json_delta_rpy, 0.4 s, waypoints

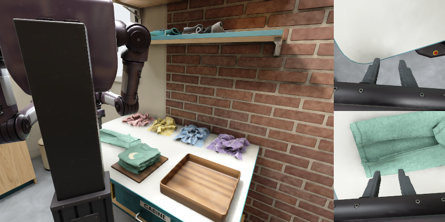R 467 -33 83, -1 1 -100, -78 -62 0, 34. L 399 156 82, 2 -4 -100, -98 -22 -1, 37. Base. Camera -618 -91 530, 89 -34 -32, -35 -94 1

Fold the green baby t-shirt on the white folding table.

{"right": {"position": {"x": 57.5, "y": -19.3, "z": -16.4}, "rotation": {"roll": 1.5, "pitch": 1.1, "yaw": 2.7}, "grip": 0.28}, "left": {"position": {"x": 54.2, "y": -85.0, "z": -15.7}, "rotation": {"roll": -8.9, "pitch": -2.5, "yaw": 18.1}, "grip": 0.29}, "base": {"forward": 0.0, "left": -0.1, "turn_left": 0.0}}
